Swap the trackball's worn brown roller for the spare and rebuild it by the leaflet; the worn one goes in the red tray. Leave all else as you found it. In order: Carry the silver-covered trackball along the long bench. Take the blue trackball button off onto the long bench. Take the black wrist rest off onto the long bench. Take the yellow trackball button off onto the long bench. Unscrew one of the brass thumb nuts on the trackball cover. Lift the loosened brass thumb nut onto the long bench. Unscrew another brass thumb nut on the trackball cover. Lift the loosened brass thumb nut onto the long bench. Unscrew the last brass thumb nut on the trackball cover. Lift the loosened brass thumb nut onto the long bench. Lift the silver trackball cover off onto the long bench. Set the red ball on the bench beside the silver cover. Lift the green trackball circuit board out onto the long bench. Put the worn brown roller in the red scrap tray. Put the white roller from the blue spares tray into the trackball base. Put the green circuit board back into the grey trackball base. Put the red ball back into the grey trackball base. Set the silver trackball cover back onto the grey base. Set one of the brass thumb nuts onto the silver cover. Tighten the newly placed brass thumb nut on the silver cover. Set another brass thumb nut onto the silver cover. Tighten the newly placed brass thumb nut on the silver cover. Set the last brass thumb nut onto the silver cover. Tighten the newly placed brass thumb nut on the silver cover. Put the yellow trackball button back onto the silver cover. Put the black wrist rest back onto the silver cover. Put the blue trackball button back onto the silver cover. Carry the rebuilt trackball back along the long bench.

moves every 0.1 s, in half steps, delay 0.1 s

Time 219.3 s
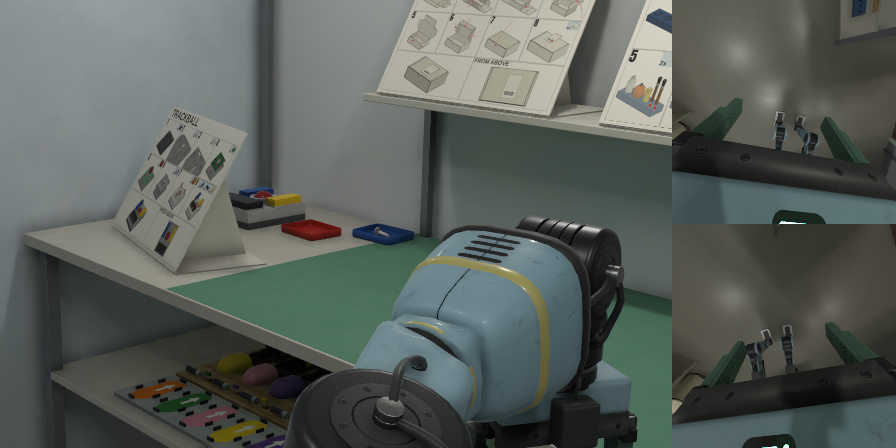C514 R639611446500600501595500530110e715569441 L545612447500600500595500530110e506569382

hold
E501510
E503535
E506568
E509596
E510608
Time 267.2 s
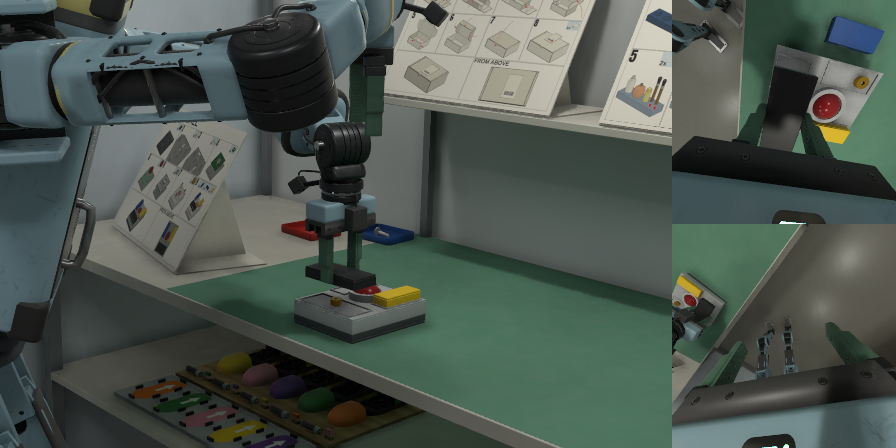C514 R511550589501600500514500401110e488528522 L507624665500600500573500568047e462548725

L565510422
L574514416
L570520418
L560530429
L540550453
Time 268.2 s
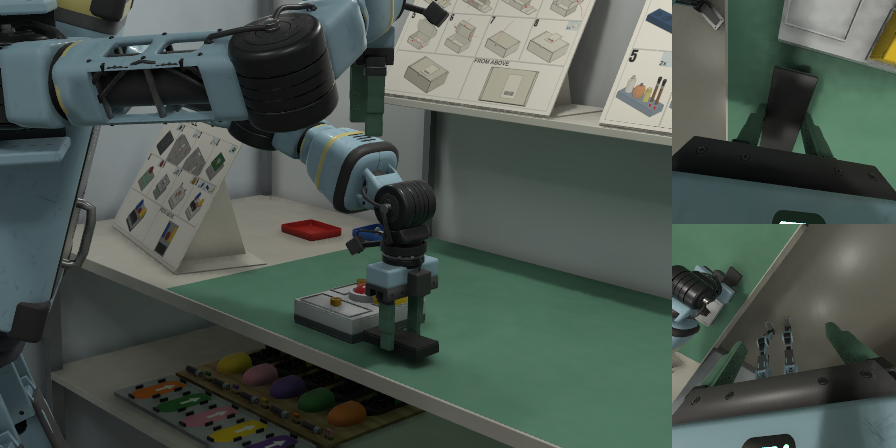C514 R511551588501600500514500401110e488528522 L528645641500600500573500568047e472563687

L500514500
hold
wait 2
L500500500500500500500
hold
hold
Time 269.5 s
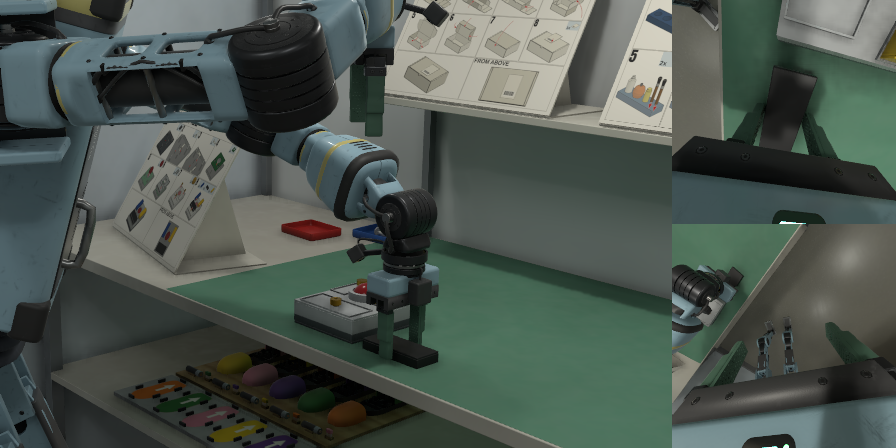C514 R511551588501600500514500401110e488528522 L528646641499600500573500568054e472563686

L500448513
L500440529500500500537
L501444561
L499454590
L501460607
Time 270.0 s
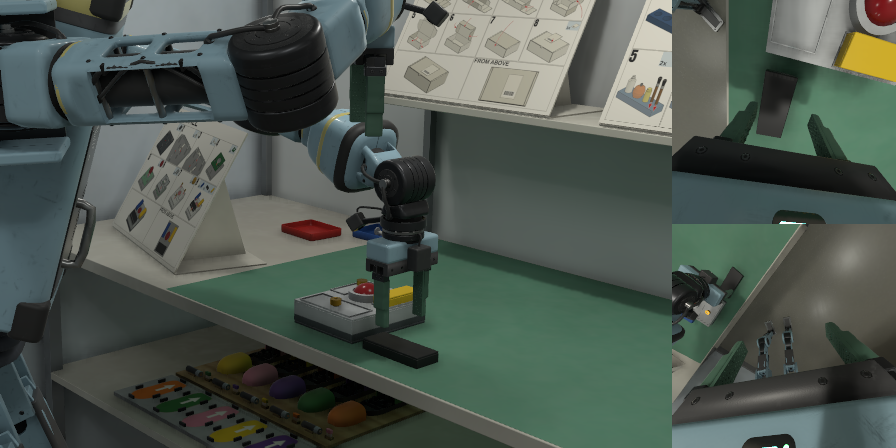C514 R511551588501600500514500401110e488528522 L528633648501600500573499568078e472556697

L501462607
L500474592
L501490570
L501510541
L501524517
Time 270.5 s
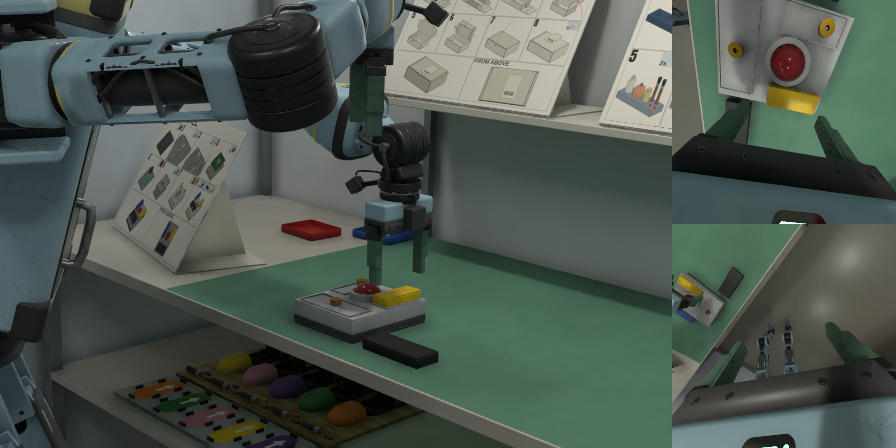C514 R511551588501600500514500401110e488528522 L528626675500600500573500568091e466551717

L500524504
L500512500
L500502500
hold
hold
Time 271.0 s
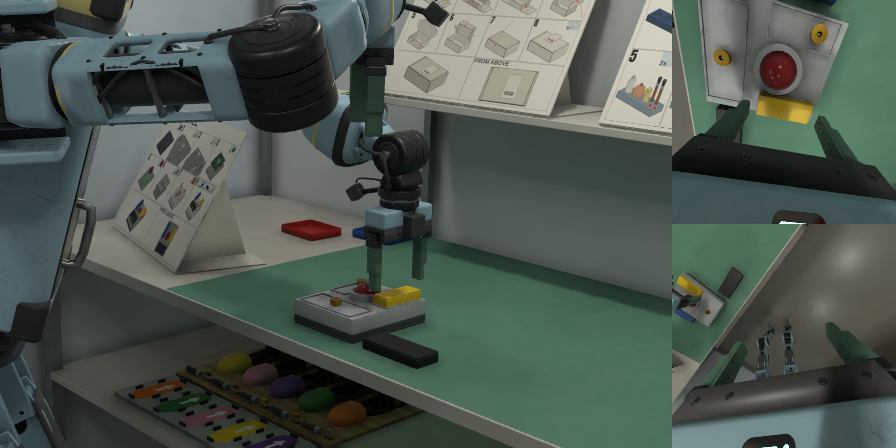C514 R511551588501600500514500401110e488528522 L528629676500600500573500568091e466552716

L500510500
L500518500
L500520500
L502516499
L499514498
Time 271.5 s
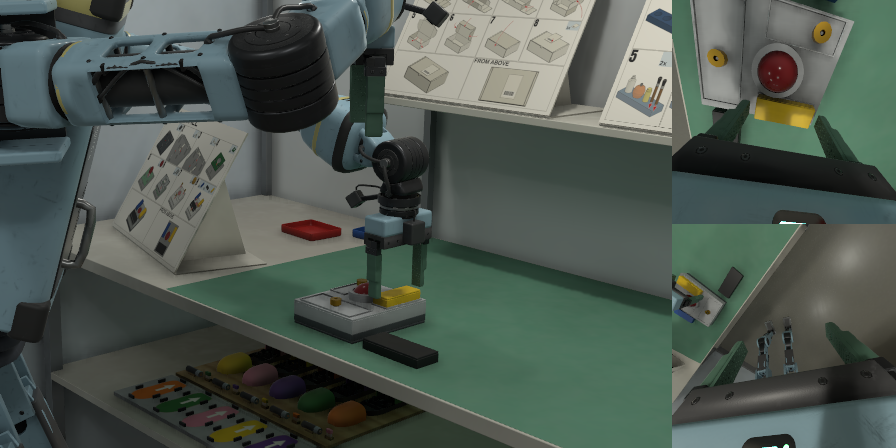C514 R511551588501600500514500401110e488528522 L528633676500600500573500568091e466554716

L499514498500500500490
L500512500
L502508499
L499508498
L499508498
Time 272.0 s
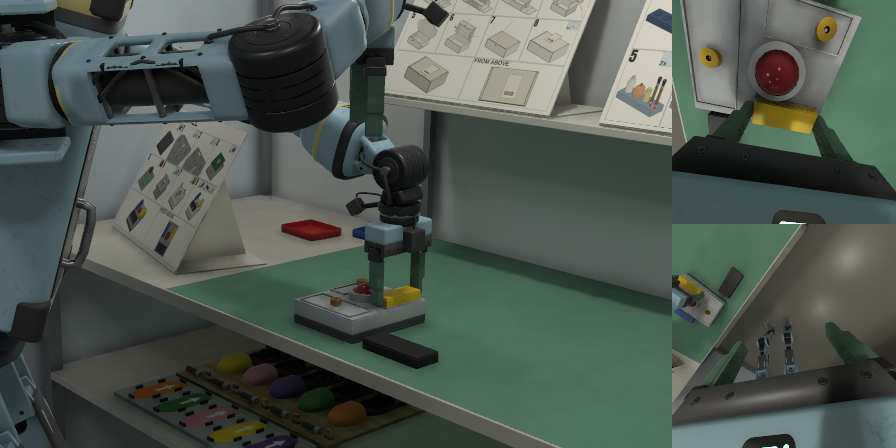C514 R511551588501600500514500401110e488528522 L528636676500600500573500568081e466556714

hold
L498506501
L498506501500500500486
hold
hold
hold
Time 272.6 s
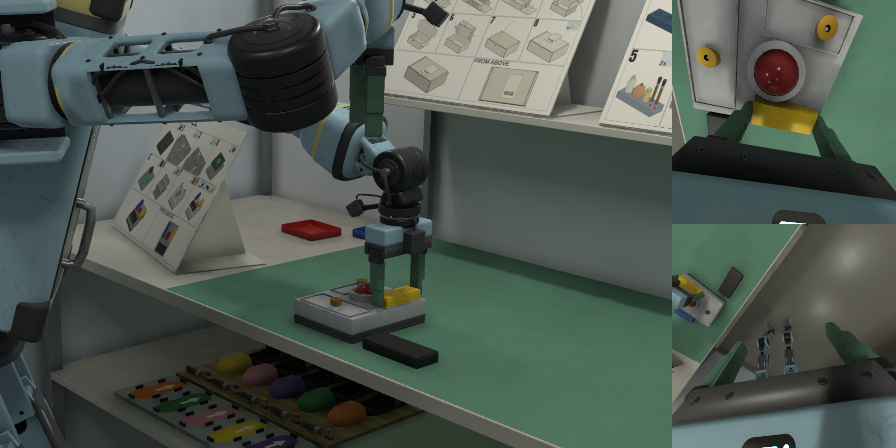C514 R511551588501600500514500401110e488528522 L528636676500600500573500568079e466556714

hold
L498506501505500498500
L500504500513500494500
L500504500520500491500
L501504502524502489500
L503506503519502489500
hold
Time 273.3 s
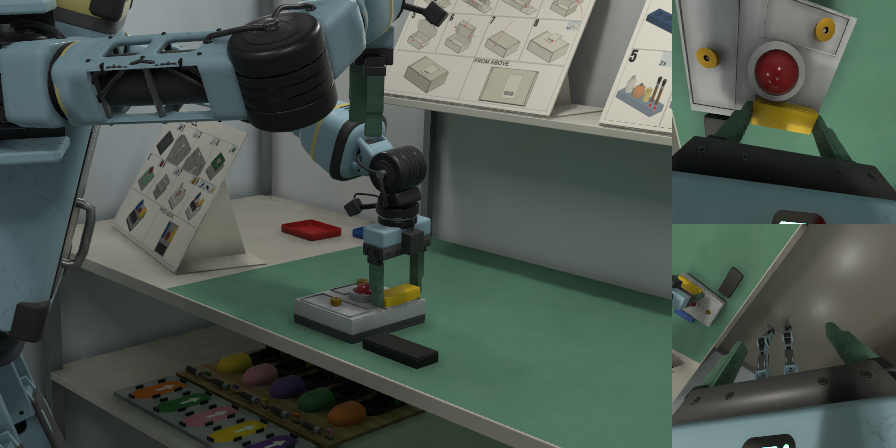C514 R511550588501600500514500401110e488528522 L528635676504600508574492567079e467555713

hold
hold
L498502501491498504500
L498492501480498509500
L500472500482498508500
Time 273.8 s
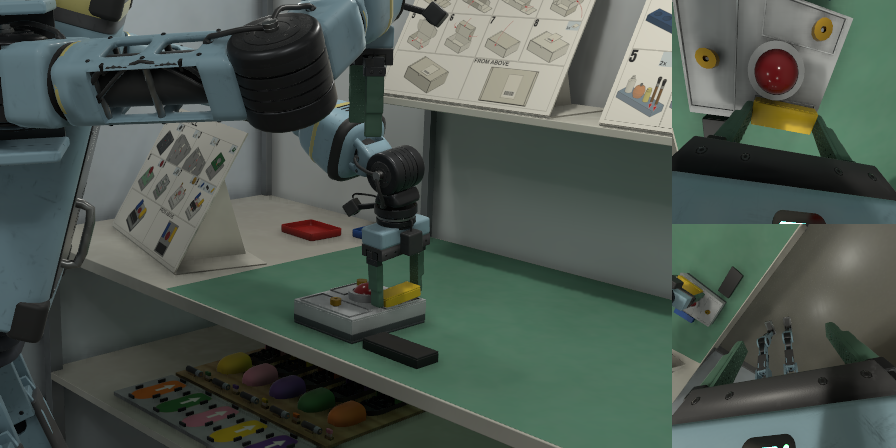C514 R511551588501600500514500401110e488528522 L528635676504600508574492567079e467555714

L500454500493500503500
L506446493
L515454489
L536490477
L551530468
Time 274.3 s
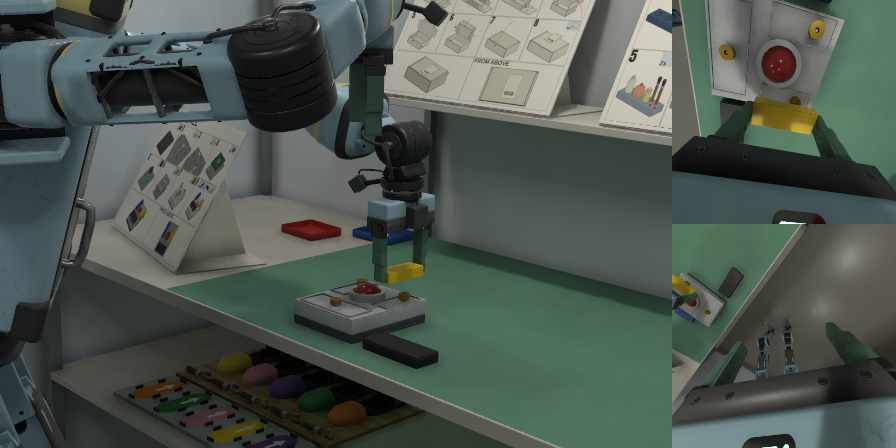C514 R511550588501600500514500401110e488528522 L529624674500600500574500568079e467550716

L549556467
L542566472
L525572482
L510570493
L503556501
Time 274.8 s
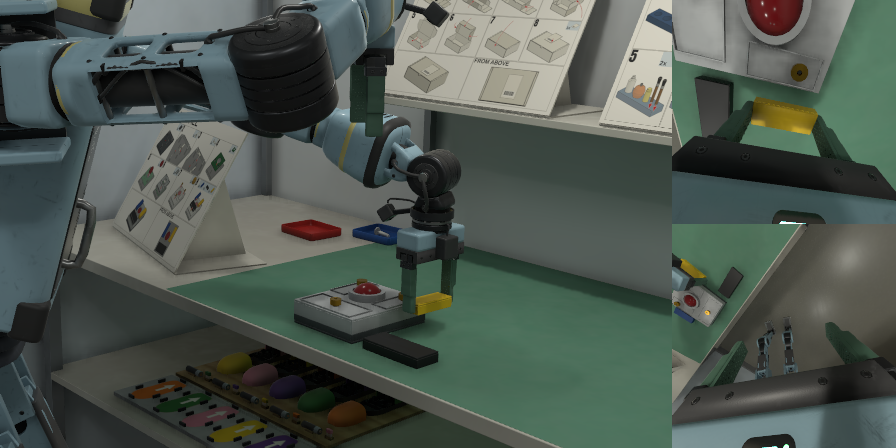C514 R511551588501600500514500401110e488528522 L541640667500600500574500568079e472561691

L500538500
L500520500
hold
hold
hold
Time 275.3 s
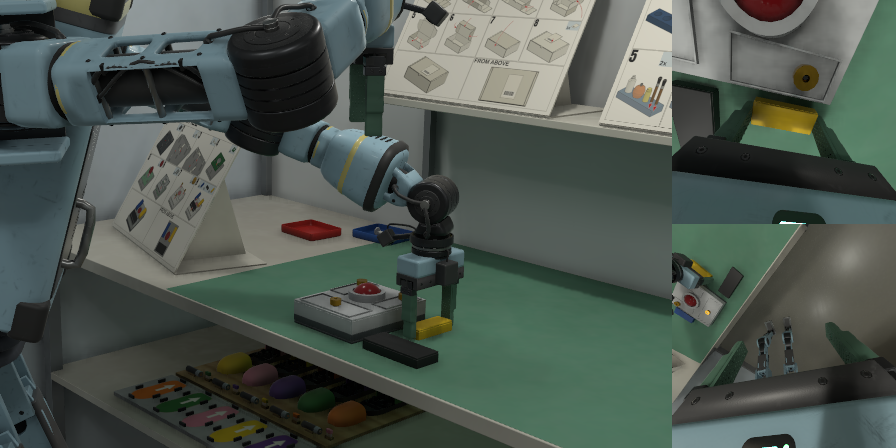C514 R511550588501600500514500401110e488528522 L541646667501600500574499568079e471564687

L497504499499498503510
L497504499499498503509
L500504500500500500500
L501500502
L500492500
L500472500
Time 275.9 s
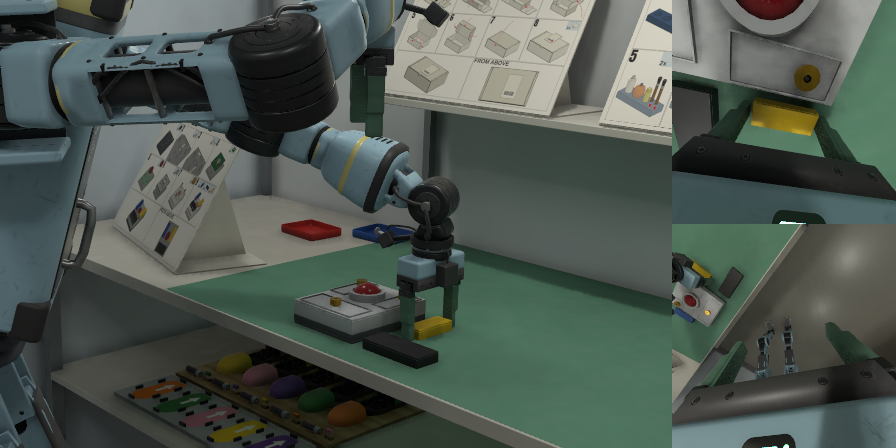C514 R511551588501600500514500401110e488528522 L541647667500600500573499568088e471564687

L500450500500504500500
L499430503500514500500
L495426504498536501460
L490440511499568503460
L485464516501594502460
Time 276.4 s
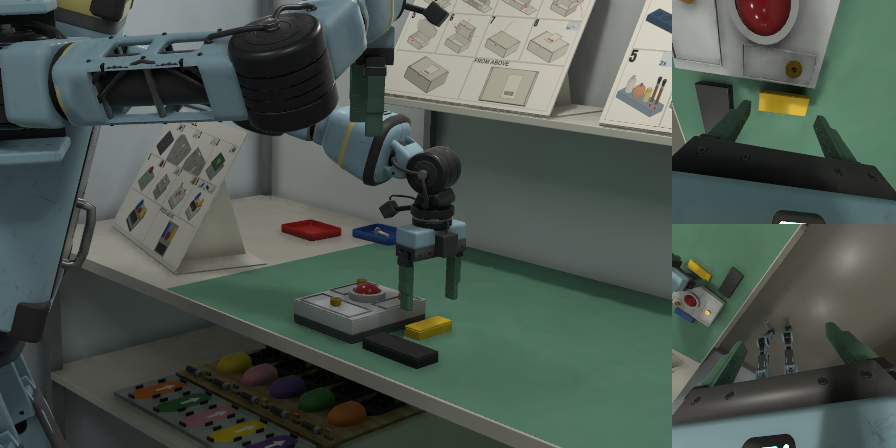C514 R511550588501600500514500401110e488528522 L540631668501600500586500552077e472554699

L486480517501608502460
L484488518501612502500
L484490518501614502500
L484490518501614502500
L486490517499614503500
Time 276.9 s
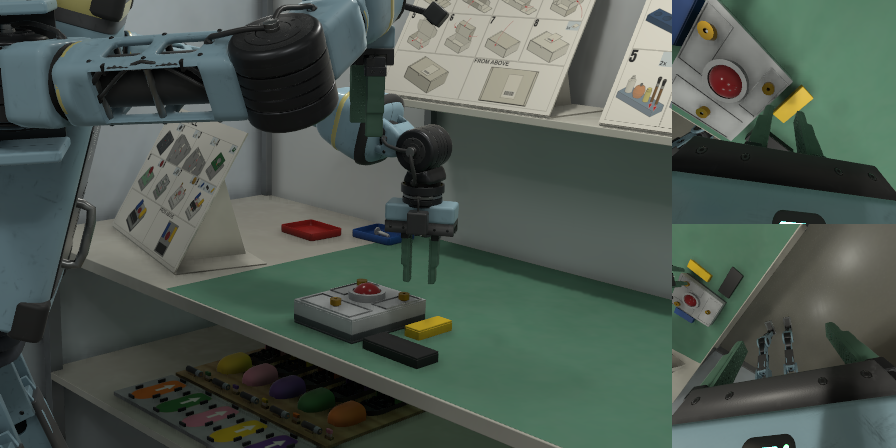C514 R511551588501600500514500401110e488528522 L536626672500600501593500464030e470552707

L486492517499614503500
L484492518500614500500
L485494516500608500500
L487502515501592502500
L492514510501568502500
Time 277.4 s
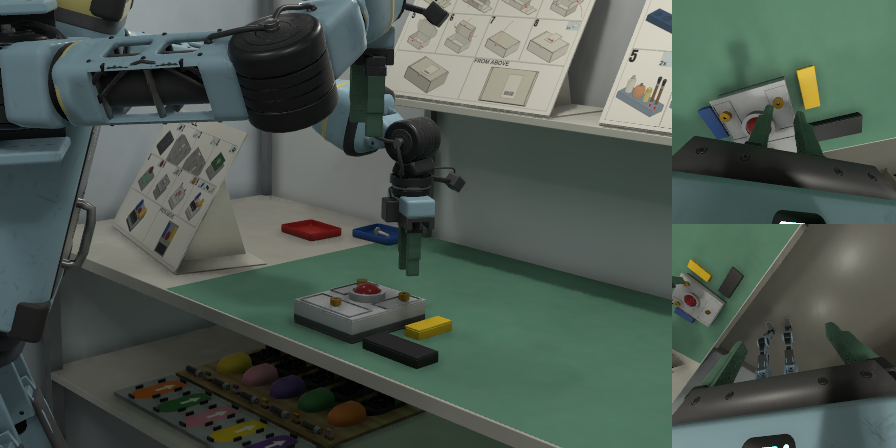C514 R511551588501600500514500401110e488528522 L532624677501600500514500401030e467550715

L495524504500536500500
L499526503500514500500
L499518503
L500508500
hold
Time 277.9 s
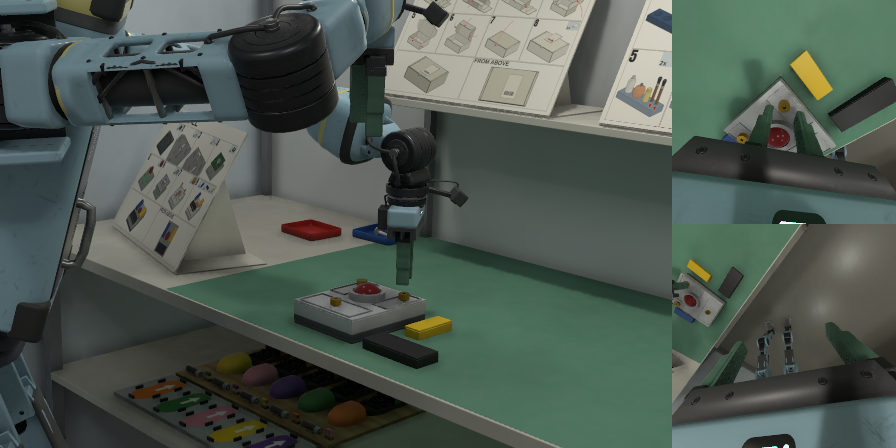C514 R511551588501600500514500401110e488528522 L531629679500600500481500402030e466552715

hold
hold
L499514498
L502528499
L502532499
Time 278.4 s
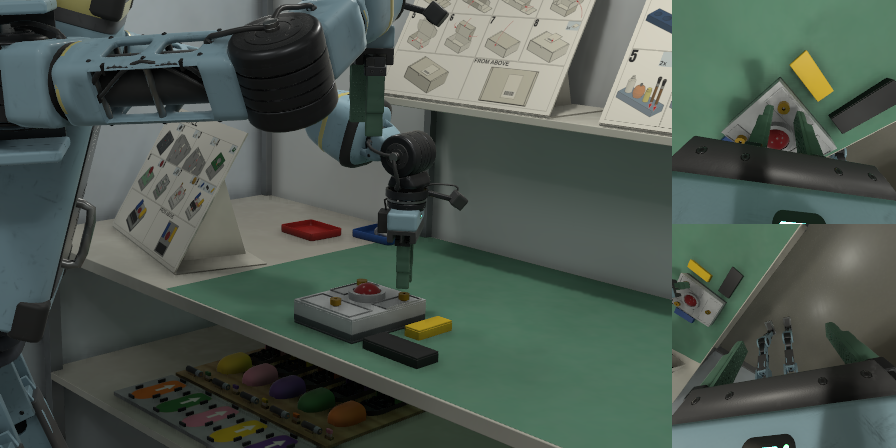C514 R511551588501600500514500401110e488528522 L531631678500600500481500402030e466552715

L502524499500500500482
L500514500
hold
hold
L500502500500492500500
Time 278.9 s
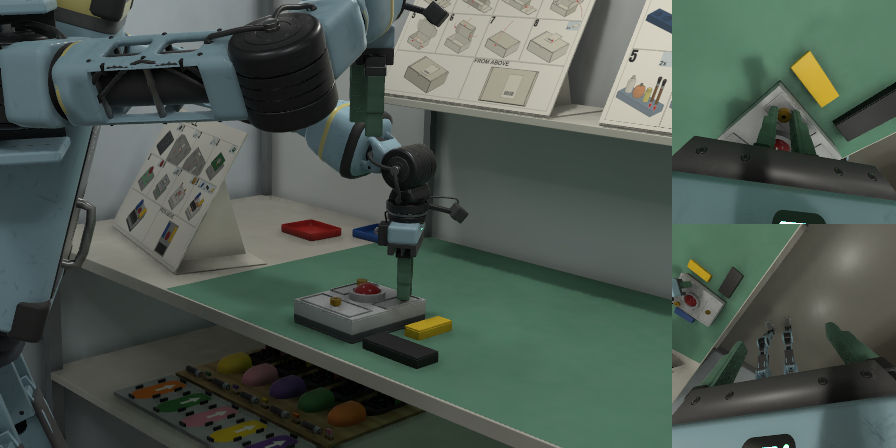C514 R511551588501600500514500401110e488528522 L531636679500600500481500402018e467555713

L500502500500452500500e502494499
L500500500500410500500
L499500498500390500500
L499500498499388498500
L499500498499388498500
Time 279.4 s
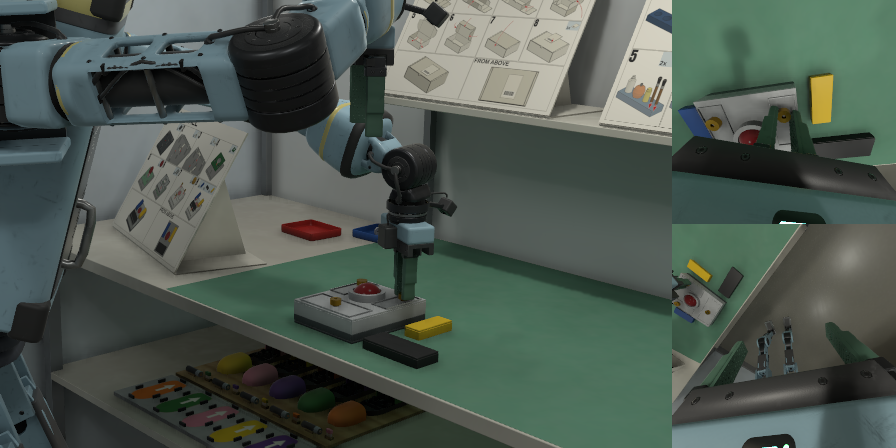C514 R511551588501600500514500401110e488528522 L531636679500600500555500416018e467555713

L499500498499386498500
L499500498499386498500
L501500497499386498500
L501500497497386499500
L501500497499388498500
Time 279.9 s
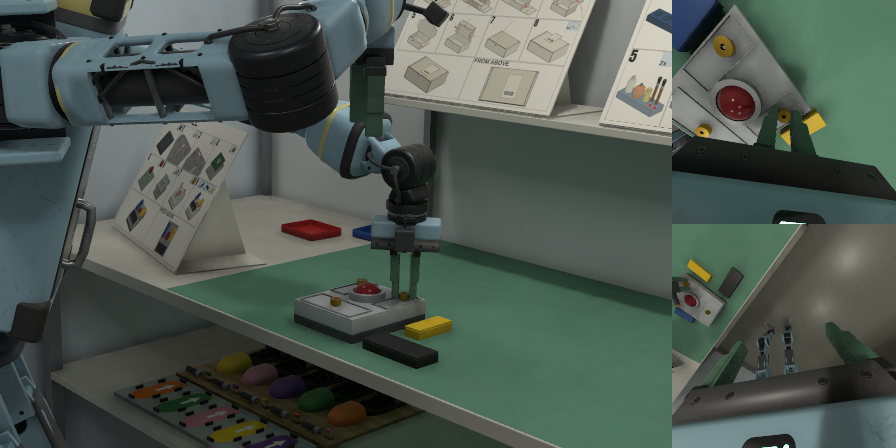C514 R511551588501600500514500401110e488528522 L531636679500600501600500497018e467556713

L501500497499388498500
L501500497499386498500
L501500497499386498500
L502500499499388498500e500498500
L502500499499388498500
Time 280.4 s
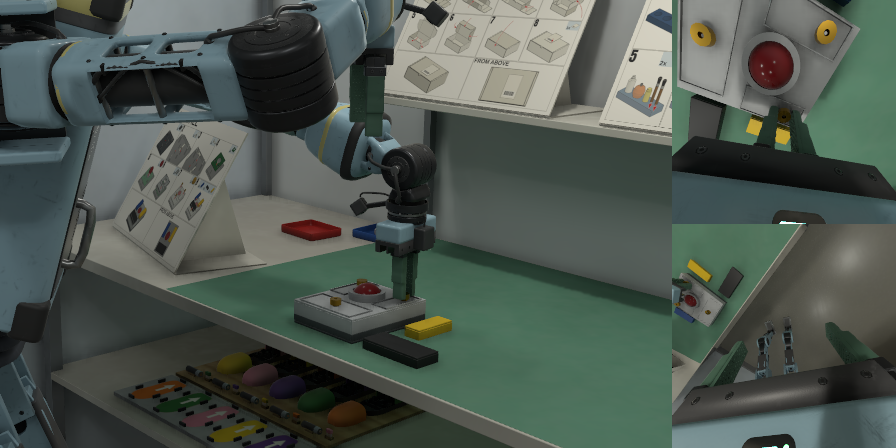C514 R511551588501600500514500401110e488528522 L531635679500600500551500586018e466557713

L502500499499386498500
L502500499499386498500
L502500499499386498500
L502500499499386498500
L502500499499386498500
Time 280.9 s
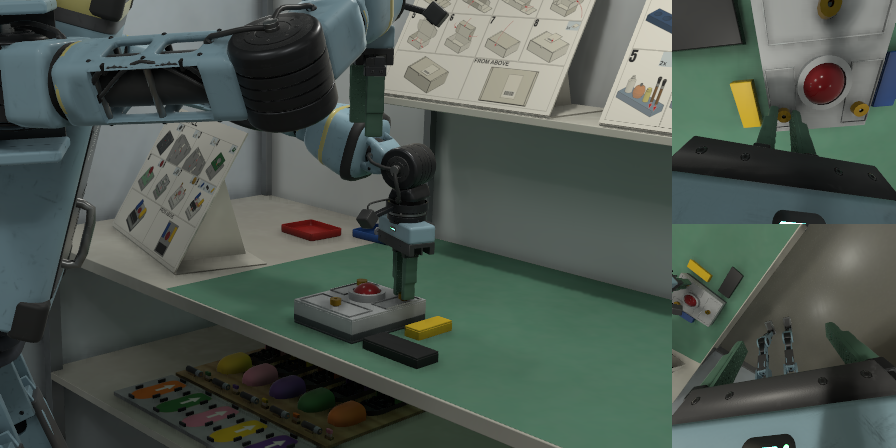C514 R511551588501600500514500401110e488528522 L531635678500600500440500580018e466558713

L502500499499386498500
L502500499499384498500
L502500499499382498500
L500500500499382498500
L500500500499390498500e500500500
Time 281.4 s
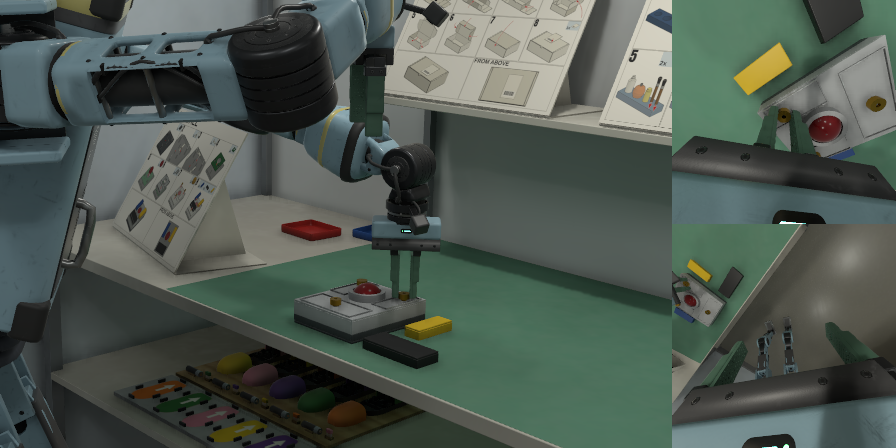C514 R511551588501600500514500401110e488528522 L531635678500600500400500495018e465559713

L500500500500430500500
hold
hold
L500500500500500500500
hold
L500500500500508500510
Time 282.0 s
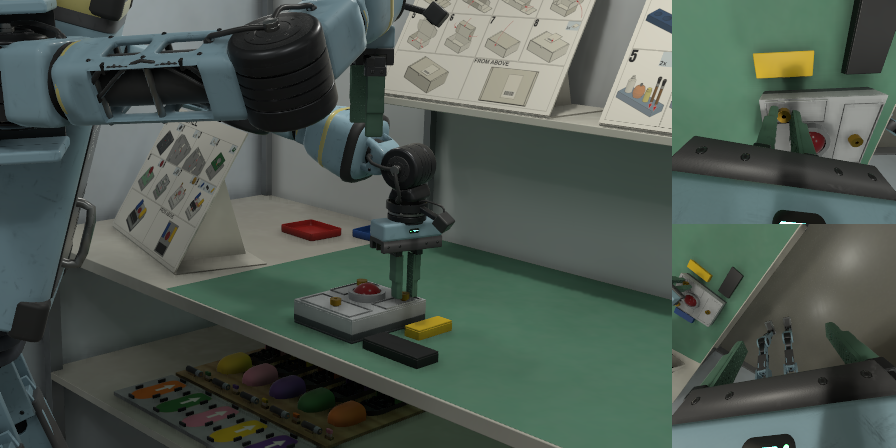C514 R511551588501600500514500401110e488528522 L531635678500600500411500455018e465559713

L500500500500550500509
L500500500500594500500
L500500500501614502500
L500500500501618502500
L500500500501620502500
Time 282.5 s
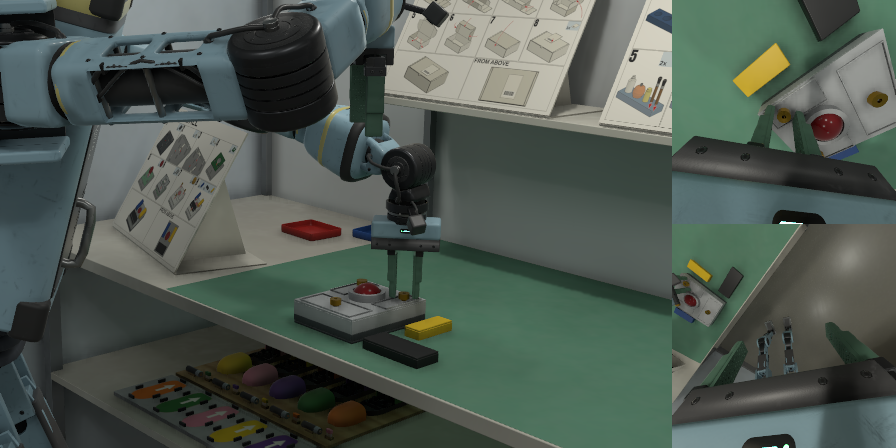C514 R511551588501600500514500401110e488528522 L531635678500600500403500522027e465559713

L500500500500620500500
L502500499500616500500
L501500502500614500500
L500500500501614502500
L500500500501614502500
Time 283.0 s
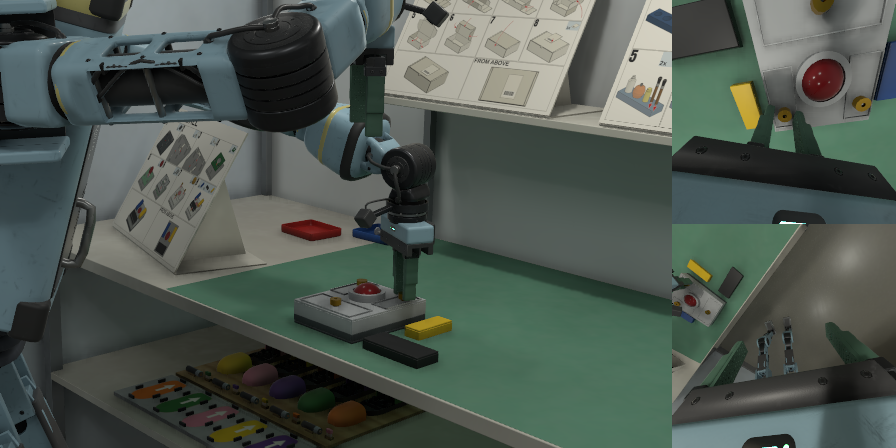C514 R511551588501600500514500401110e488528522 L531635678500600500476500597027e466558713

L500500500501612502500
L500500500500612500500
L500500500498614501500
L500500500501614502500
L500500500501614502500
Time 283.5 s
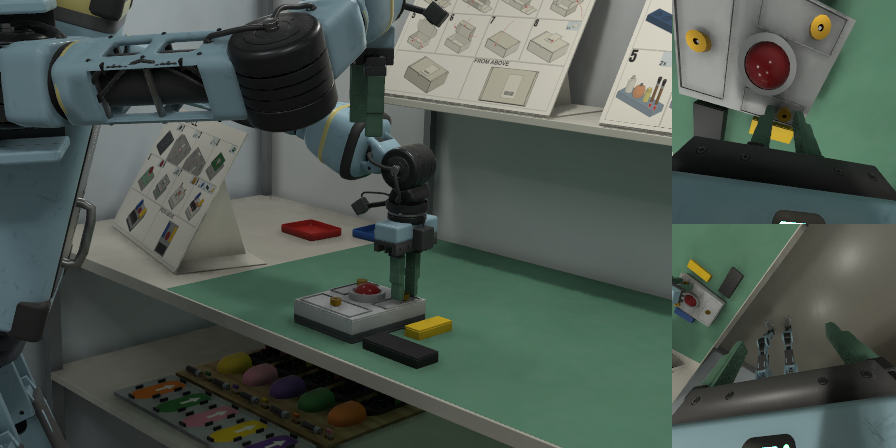C514 R511551588501600500514500401110e488528522 L531635678500600500580500560027e466557713

L500500500500614500500
L500500500500612500500
L500500500501612502500
L500500500501614502500
L500500500500614500500
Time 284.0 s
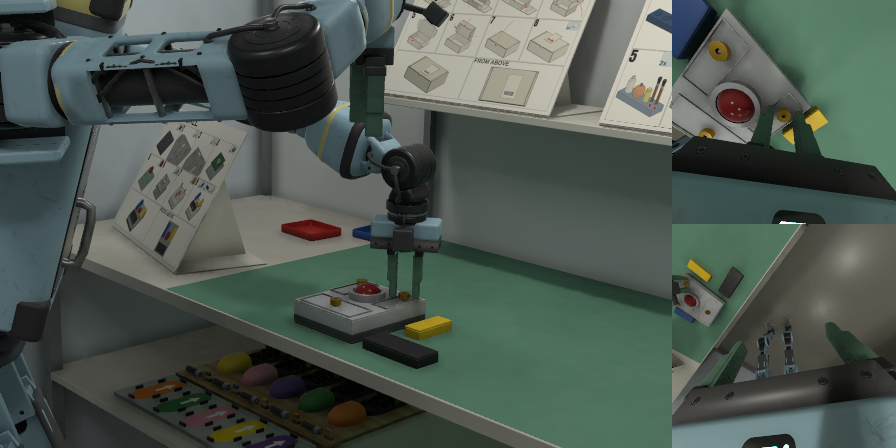C514 R511551588501600500514500401110e488528522 L531635678500600500591500459027e467556713

L500500500500612500500
L500500500501612502500
L500500500501614502500
L500500500501614502500
L500500500501602502485
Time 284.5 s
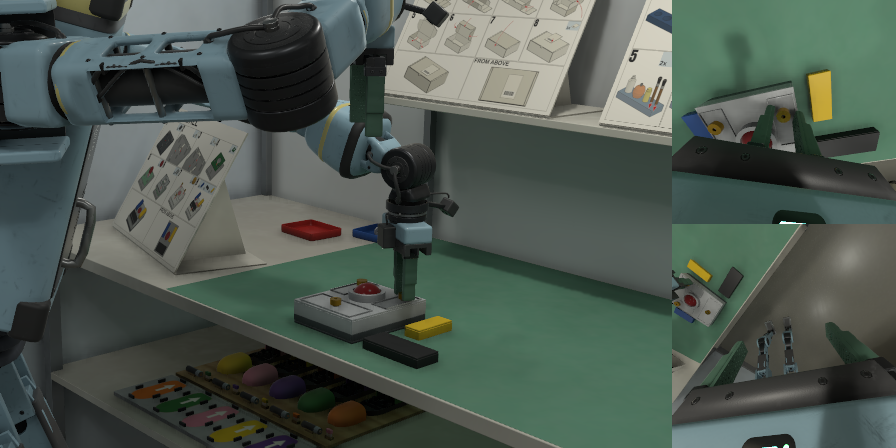C514 R511551588501600500514500401110e488528522 L531635678500600500519500402027e467555713

L500500500500560500500
L500500500500508500500
L500500500500450500500
L500500500500406500500e502496499
L500500500500388500500
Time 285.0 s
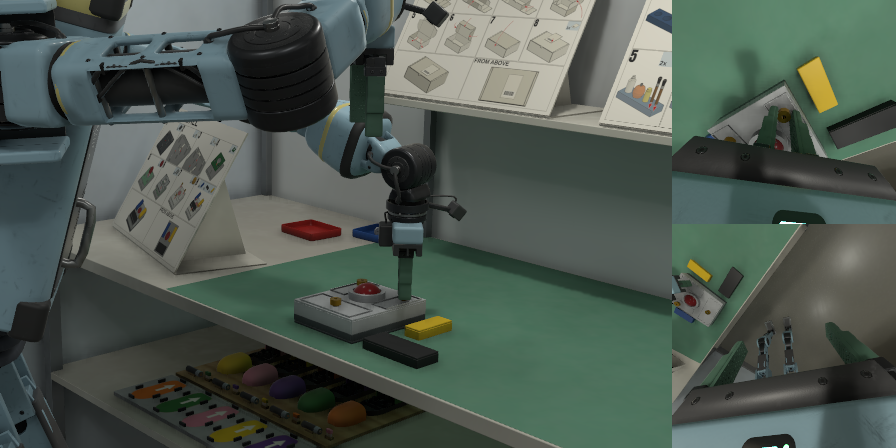C514 R511551588501600500514500401110e488528522 L531635679500600500518500402018e467555713

L499500498499386498500
L499500498499388498500
L499500498499388498500
L499500498499386498500
L501500497499386498500
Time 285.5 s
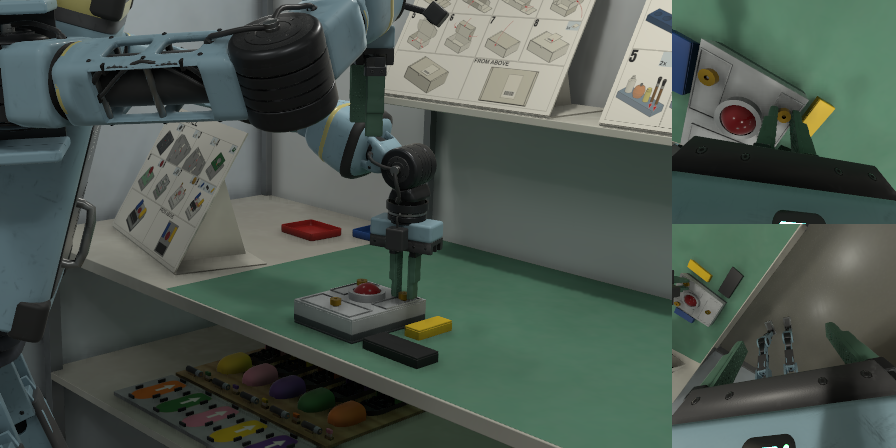C514 R511551588501600500514500401110e488528522 L531635679500600501591500458018e467555713

L501500497499386498500
L501500497499388498500
L501498497499388498500
L501498497498386496500
L502498499498386496500e499498503
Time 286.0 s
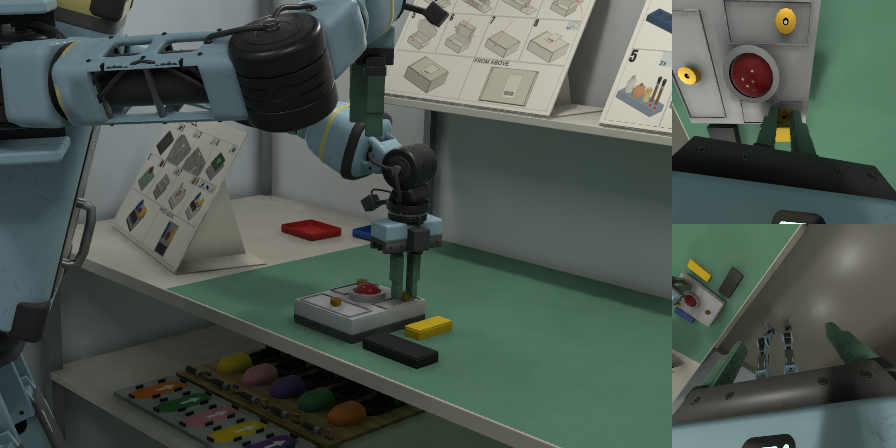C514 R511551588501600500514500401110e488528522 L531635679499600501580500560018e466557712

L502498499499386498500
L502498499499388498500
L502498499499388498500
L502498499499386498500
L502498499499386498500
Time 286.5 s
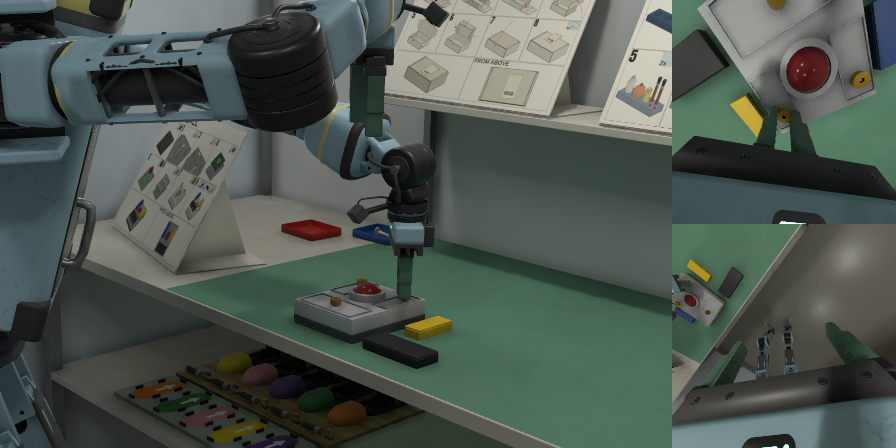C514 R511551588501600500514500401110e488528522 L531635678500600500476500597018e466557713

L502498499499386498500
L502498499499386498500
L502498499500386500500
L502498499500384500500
L500498500499382498500e501498502
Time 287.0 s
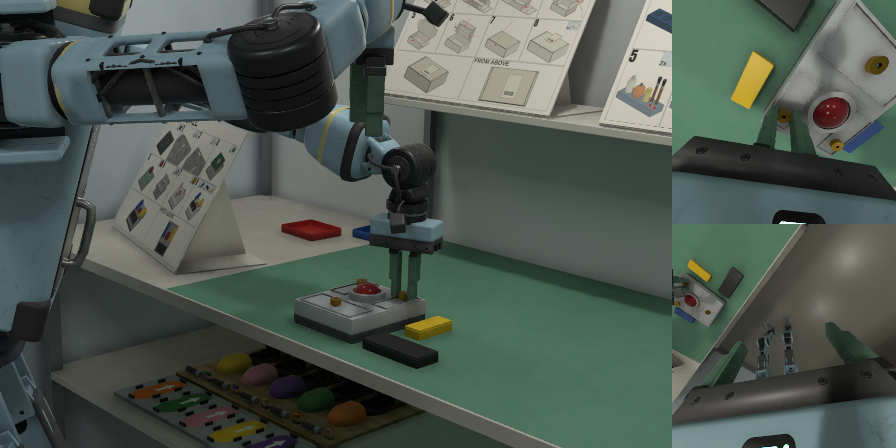C514 R511551588501600500514500401110e488528522 L531635678500600500407500536018e465559713

L500498500501382497500
L500498500500392500500
L500498500500436500500
L500498500500478500500
hold
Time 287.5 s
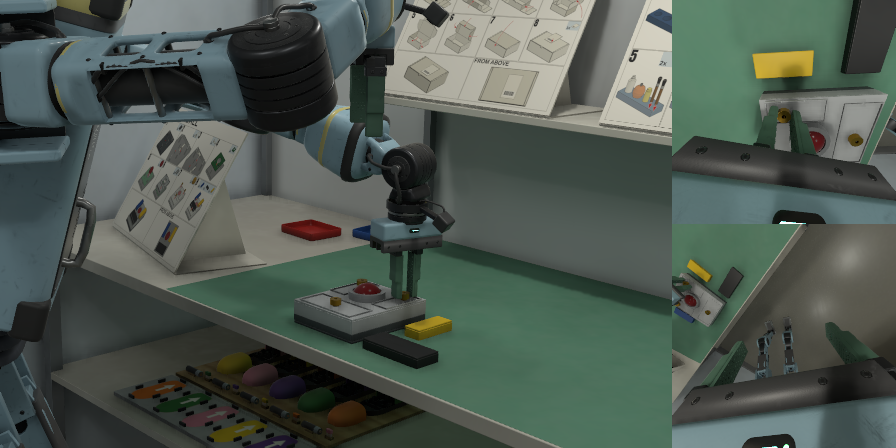C514 R511551588501600500514500401110e488528522 L531635678500600500411500454018e465559713

hold
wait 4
L500498500500550500510
L500498500500600500509
L500498500500618500500
L498500501501618502500
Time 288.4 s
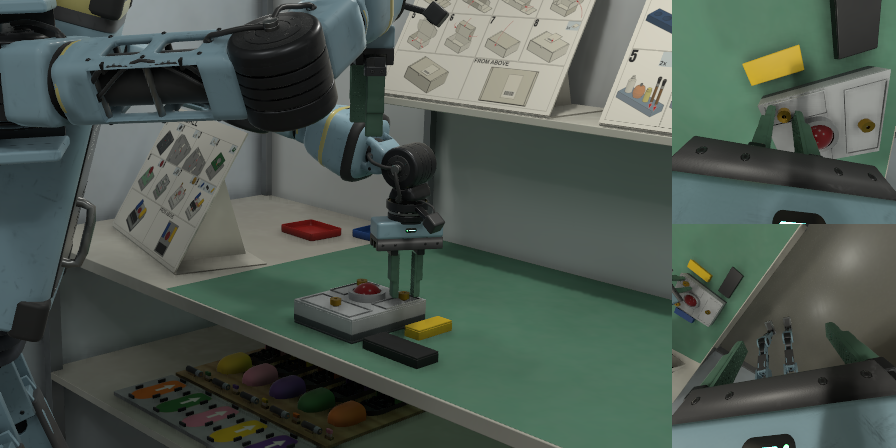C514 R511551588501600500514500401110e488528522 L531635678500600500401500488027e465559713

L500500500501616502500
L500500500500614500500
L500500500500614500500
L500500500501614502500
L500500500501614502500
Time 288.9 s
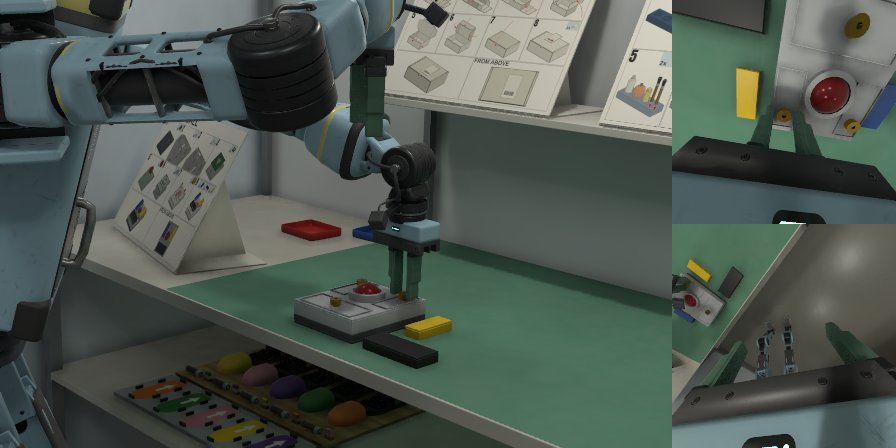C514 R511551588501600500514500401110e488528522 L531635678500600500453500588027e466557713

L500500500500614500500
L500500500500612500500
L500500500500612500500
L500498500501614502500
L500498500501614502500
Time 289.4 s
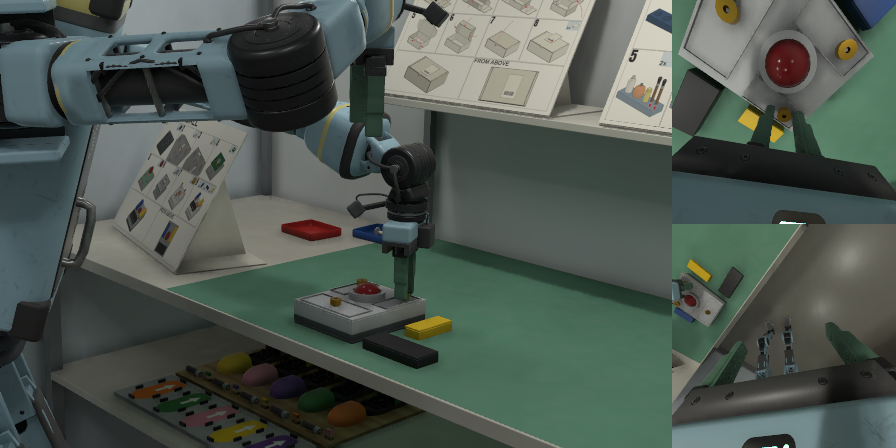C514 R511551588501600500514500401110e488528522 L531635678500600500545500589027e466557713

L502500499501612502500
L500500500500612500500
L500500500500614500500
L500500500501614502500
L500500500501614502500
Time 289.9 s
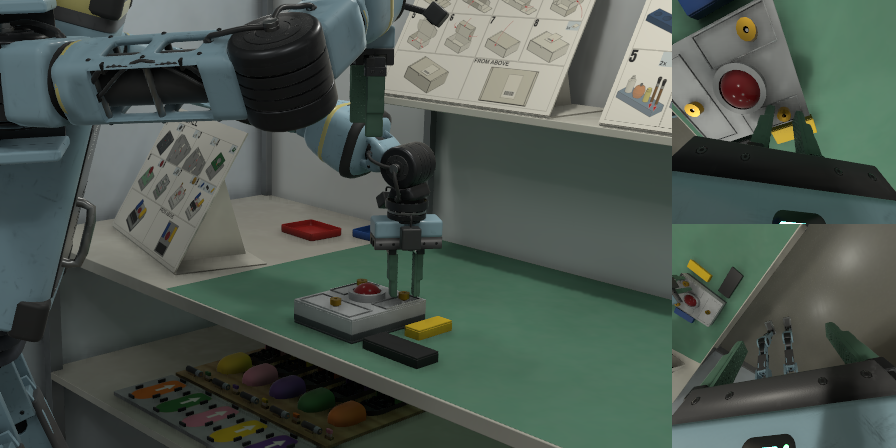C514 R511551588501600500514500401110e488528522 L531635678500600500600500493027e466556713

L500500500499612503500
L500500500501612502500
L500500500500614500500
L500500500500614500500
L500500500501612502500
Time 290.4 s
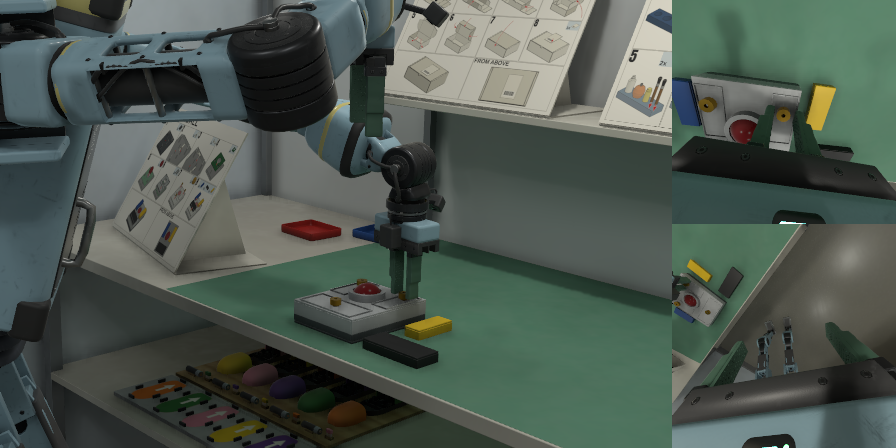C514 R511551588501600500514500401110e488528522 L531635678500600500551500414027e466555713

L500500500501604502485
L500500500500566500500
L500500500500514500500
L500500500500454500500
L500500500500410500500e503496501
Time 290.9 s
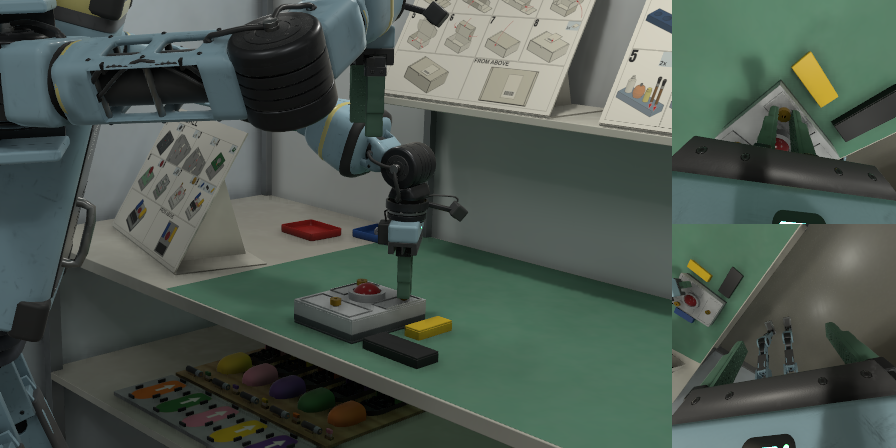C514 R511551588501600500514500401110e488528522 L531635678500600500490500401017e467555713

L500498500500390500500
L500498500499386498500
L500498500499388498500
L500498500499388498500
L500498500499386498500
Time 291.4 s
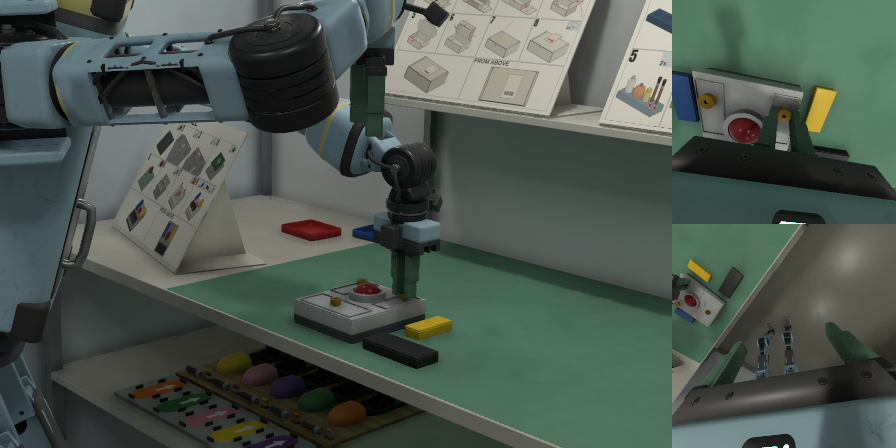C514 R511551588501600500514500401110e488528522 L531635679500600500572500431017e467555713

L500498500499386498500
L499498498499386498500
L500498500499386498500
L502498499499386498500
L502498499499388498500
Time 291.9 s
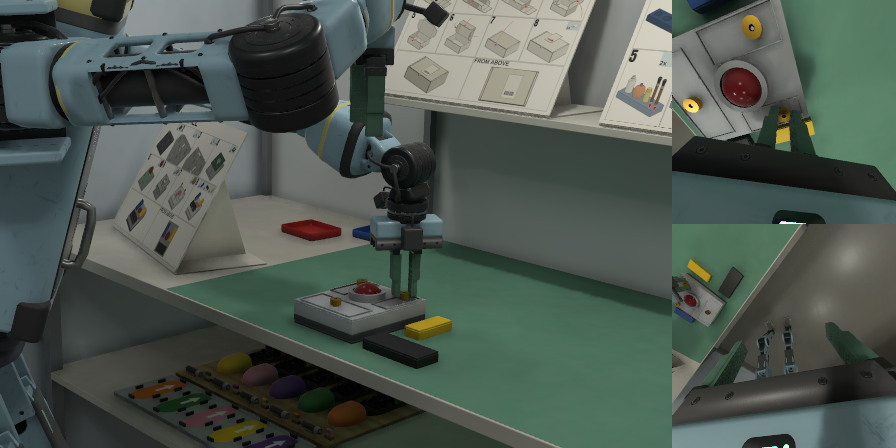C514 R511551588501600500514500401110e488528522 L531635679500600500595500530017e466556713

L502498499499388498500e502496499
L502498499499386498500
L502498499499386498500
L502498499499388498500
L502498499499388498500
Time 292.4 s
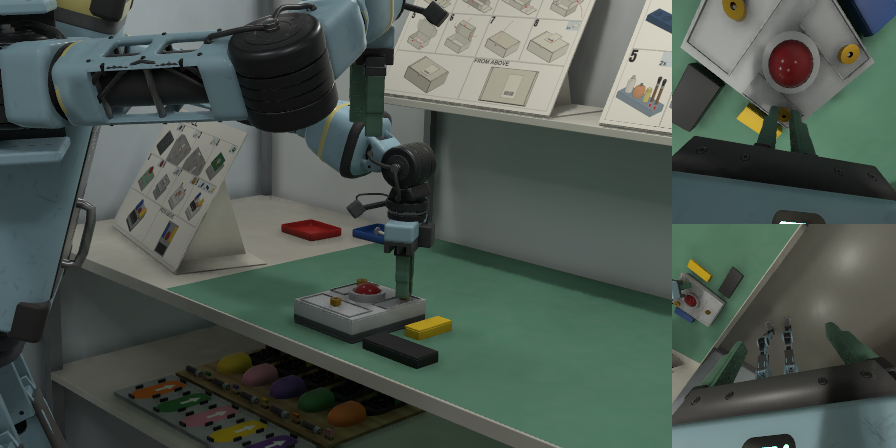C514 R511551588501600500514500401110e488528522 L531635678500600500519500598017e466556713

L502498499500386500500
L500498500500386500500
L500498500501386497500
L500498500501386497500
L500498500499384498500
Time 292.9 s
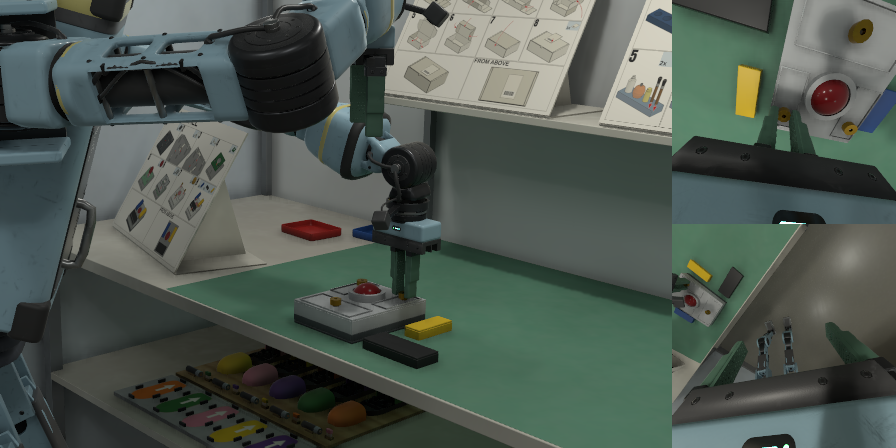C514 R511551588501600500514500401110e488528522 L531635678500600500417500556017e466558713

L500498500499382498500
L500498500500382500500
L500498500500390500500
L500498500499430498500
Le501494502
